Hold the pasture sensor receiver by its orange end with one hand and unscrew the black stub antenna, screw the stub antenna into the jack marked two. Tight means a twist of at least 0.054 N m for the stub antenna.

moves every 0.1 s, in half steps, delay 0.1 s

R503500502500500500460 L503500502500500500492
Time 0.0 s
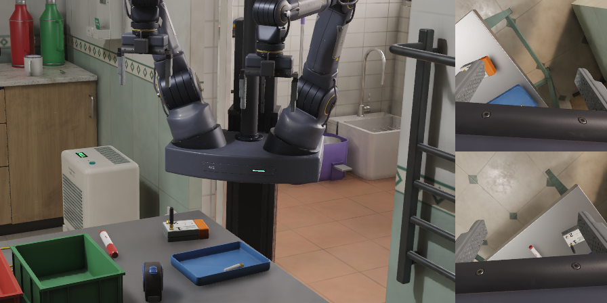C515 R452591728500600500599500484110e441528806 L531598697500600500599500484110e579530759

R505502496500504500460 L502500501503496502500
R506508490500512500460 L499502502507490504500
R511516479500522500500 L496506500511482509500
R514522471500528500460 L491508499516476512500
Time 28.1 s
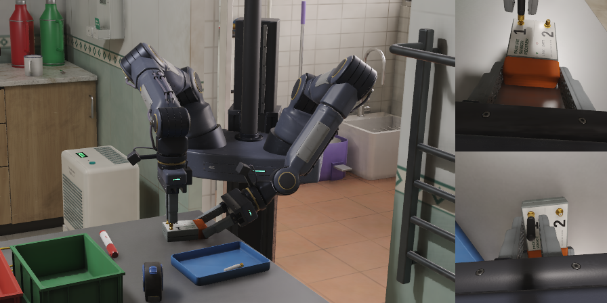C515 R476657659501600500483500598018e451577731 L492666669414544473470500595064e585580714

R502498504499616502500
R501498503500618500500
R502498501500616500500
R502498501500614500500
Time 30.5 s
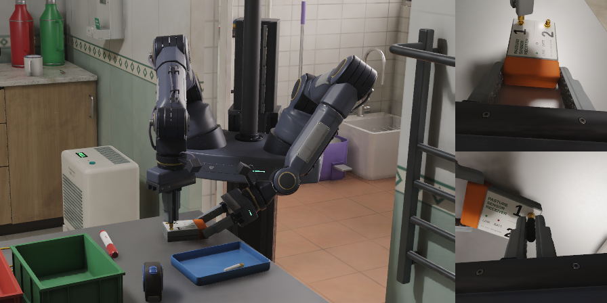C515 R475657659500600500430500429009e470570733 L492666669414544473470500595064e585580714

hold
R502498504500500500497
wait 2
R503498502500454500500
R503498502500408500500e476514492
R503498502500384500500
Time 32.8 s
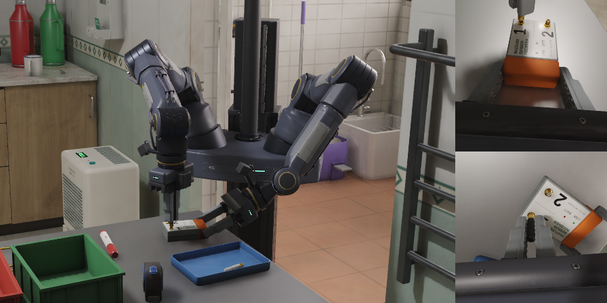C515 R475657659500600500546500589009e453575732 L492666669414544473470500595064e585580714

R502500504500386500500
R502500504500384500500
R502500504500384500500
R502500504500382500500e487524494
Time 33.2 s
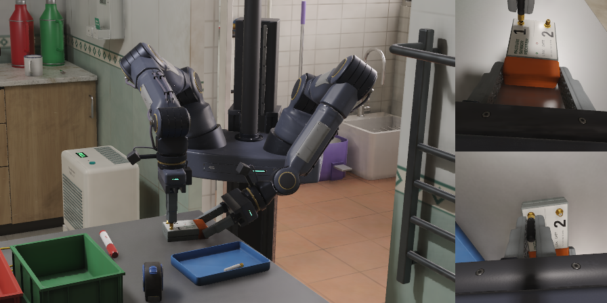C515 R475657659500600500465500594009e451578732 L492666669414544473470500595064e585580714

R502500504500390500509
R502500504500414500500
R502500504500446500500
R502500501500474500500
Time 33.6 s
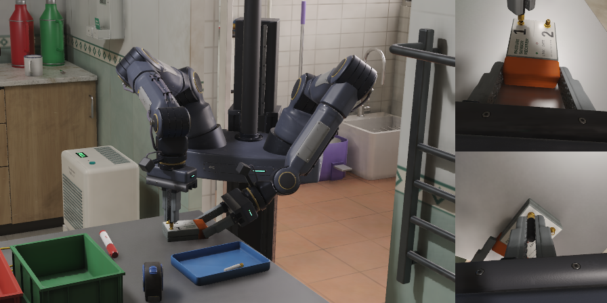C515 R475657659500600500411500545013e448580731 L492666669414544473470500595064e585580714

R502498501
hold
hold
hold
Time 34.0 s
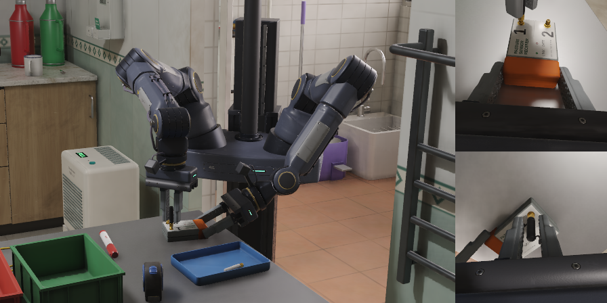C515 R475657659500600500406500534018e448581731 L492665669415544473470500595064e584580714

hold
R501498503500546500500
R501498503500594500500
R502498501500614500500
R503498502499614502500
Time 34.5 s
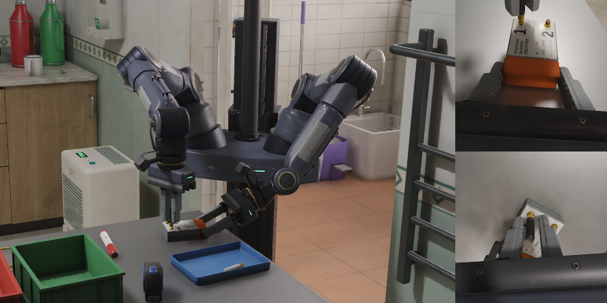C515 R475657659501600500428500569018e449579731 L492665669415544473470500595064e584580714

R503498502499618502500
R502498504500616500500e511500497
R501498503500618500500
R502498501500614500500
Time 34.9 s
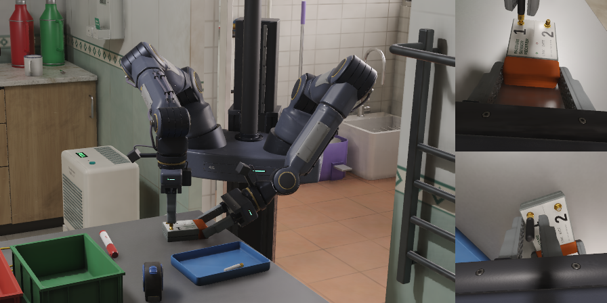C515 R475657659500600500504500600018e452577732 L492666669415544473470500595064e584580714

R503498502500616500500
R502498504500616500500
R502498504500616500500
R502498501500616500500
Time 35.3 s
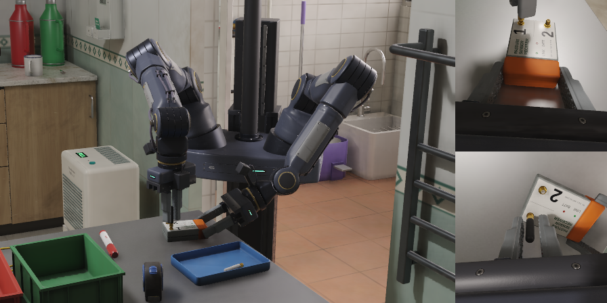C515 R475657659500600500582500557018e455574732 L492665669415544473470500595064e585580714

R502498501500618500500
R502498504500618500500e515502495
R502498504500614500500
R502500504500618500500
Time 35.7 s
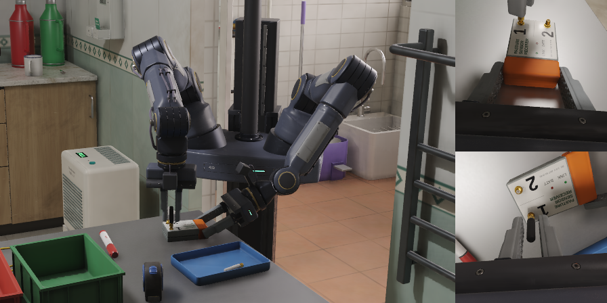C515 R475657659500600500599500486018e458573732 L492665669415544473470500595064e584580714

R502498501500616500500
R501498503500618500500
R502498504500618500500
R502500504500616500500
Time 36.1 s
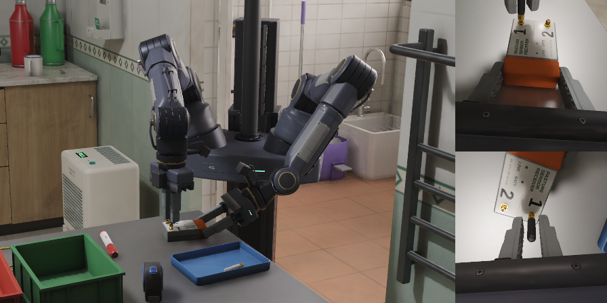C515 R475657659500600500556500417018e462571732 L492666669415544473470500595064e584580714

R503498502500614500500
R502498501500616500500e515508495
R503498502500618500500
R501500503502612501493
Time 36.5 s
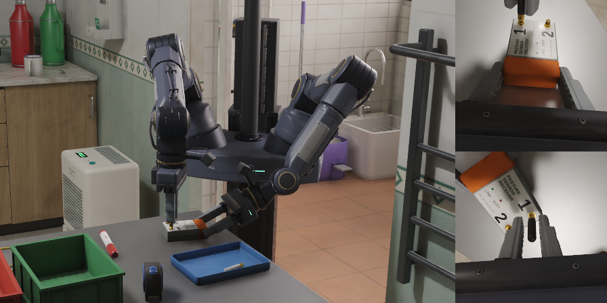C515 R475657659500600500476500403018e466570733 L492666669415544473470500595064e584580714

R502500504502582501500
R502498504499552502500
R501498503499524502496
hold
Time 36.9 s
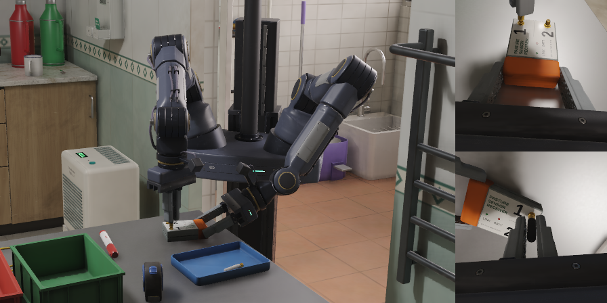C515 R475657659500600500430500428009e469570733 L492665669414544473470500595064e585580714

R503498502500502500500
R502498504500500500497
hold
hold
R502498504500454500500
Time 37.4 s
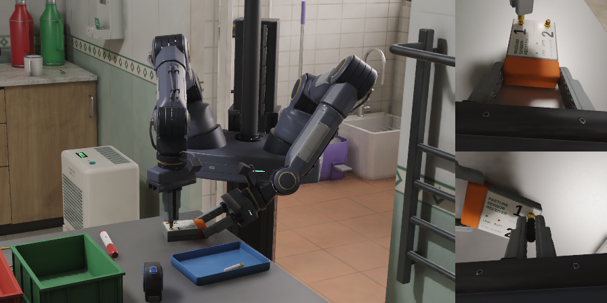C515 R475657659500600500429500429009e469570733 L492665669414544473470500595064e585580714

R502498504500406500500
R502498504500384500500
R501498503500384500500
R502498504500384500500
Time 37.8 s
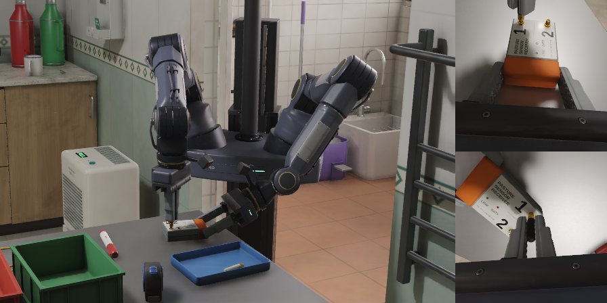C515 R475657659500600500485500401009e466570733 L492665669414544473470500595064e585580714

R502500504500384500500
R502500504502382501500
R501498503502382501500e475520494
R501498503500384500500
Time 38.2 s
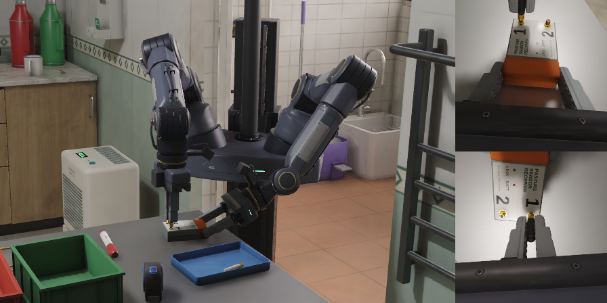C515 R475657659500600500555500416009e463571733 L492665669414544473470500595064e585580714

R501498503500384500500
R502500504500384500500
R502500504502386501500
R502500504502384501500
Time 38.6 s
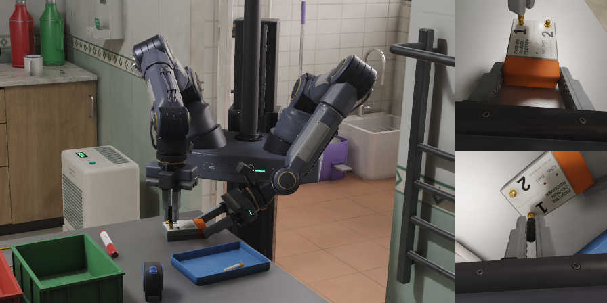C515 R475657659500600499599500484009e458572732 L492665669414544473470500595064e585580714

R502498504500384500500
R502498504500386500500
R501498503500384500500
R503500502500384500500
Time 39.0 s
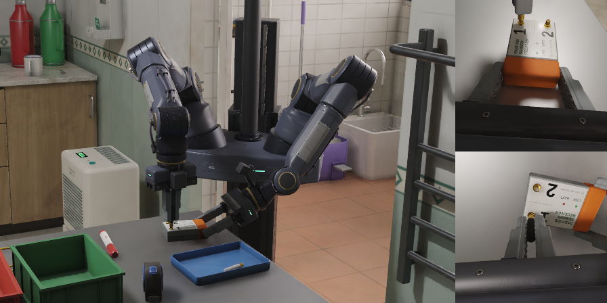C515 R475657659500600499578500563009e455574732 L492665669414544473470500595064e585580714

R502500504500382500500
R502498504500382500500e485524493
R502500504500382500500
R503500502500382500500
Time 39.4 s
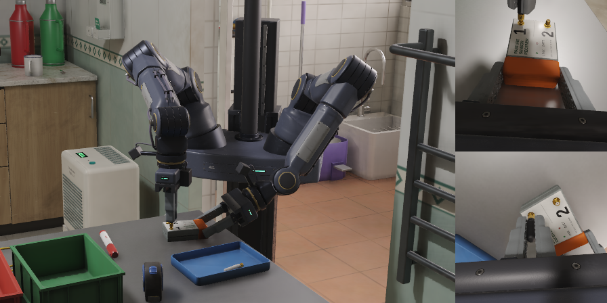C515 R475657659501600500506500600009e452576732 L492666669414544473470500595064e585580714

R503500502499386502500
R502500504500386500500
R502498504500384500500
R502498504500382500500
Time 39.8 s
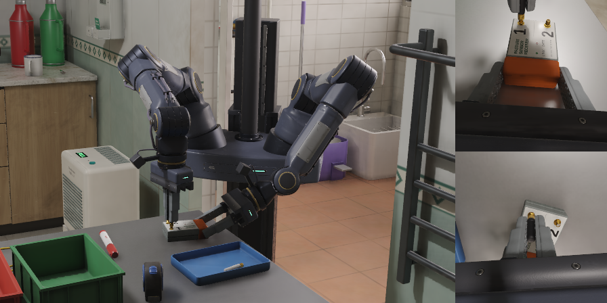C515 R475657659500600500430500572009e449579731 L492666669414544473470500595064e585580714

R503498502500386500500
R502496504500414500500e494520494
R501494503500448500500
R502494504500476500500
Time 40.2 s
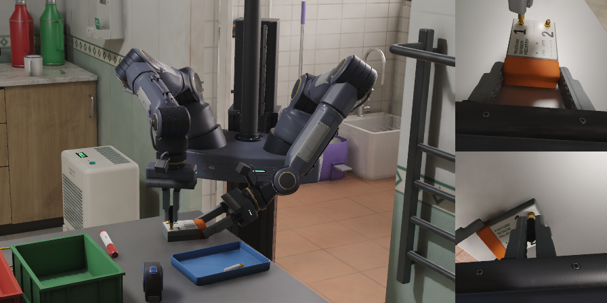C515 R475656659500600500400500504009e448581731 L492666669414544473470500595064e585580714

R503494502
hold
hold
R501498503
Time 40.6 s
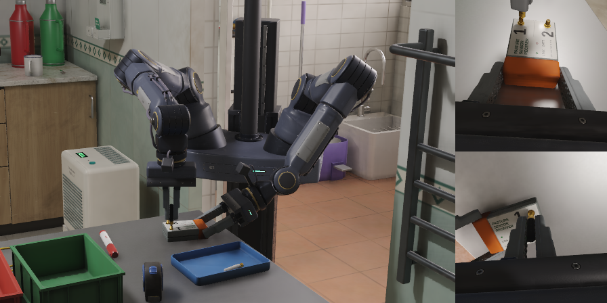C515 R475655659500600500400500493009e447581731 L492665669415544473470500595064e584580714

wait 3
R502492504
R501484506
R499484516
R495488527
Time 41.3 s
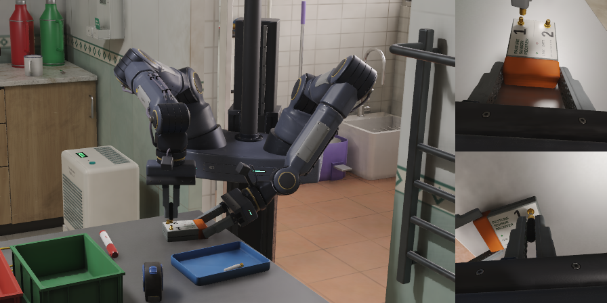C515 R475654659500600500400500493009e447580732 L492666669415544473470500595064e585580714

R492494535
R490496534
R494502529
R497506524
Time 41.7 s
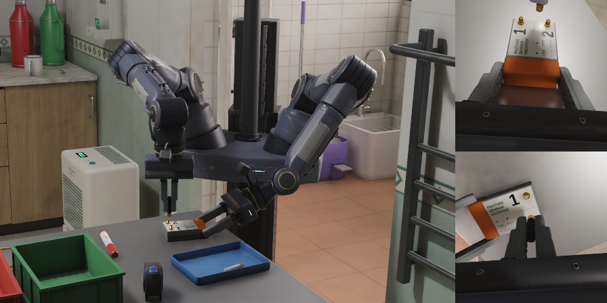C515 R473653665500600500400500493009e442575735 L492665669415544473470500595064e585580714

R500508514
R500508507
R501506503
hold
